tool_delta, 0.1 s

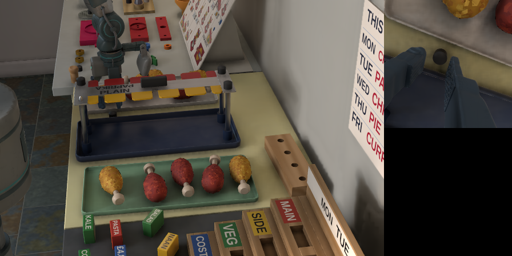R -244 864 1582, 0 100 0, 98 0 21, 32. Camera 912, -1 52 86, 100 2 0

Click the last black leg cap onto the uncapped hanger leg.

R500500523
